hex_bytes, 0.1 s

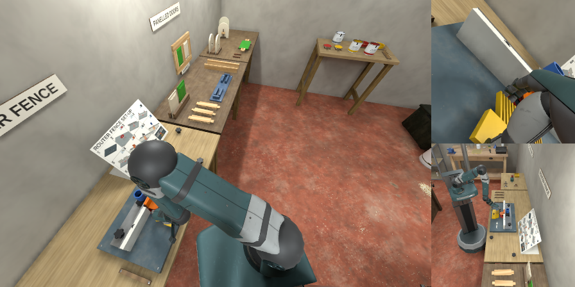R -240 860 218, 2 100 7, -96 0 29, 82, tips 16 -1 124, 21 96 125, 4 96 126. Base. Camera 925, 0 78 62, 100 0 0

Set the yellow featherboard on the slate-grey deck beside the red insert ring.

8077FB8378008008004D8800800800800800800800800800800800800
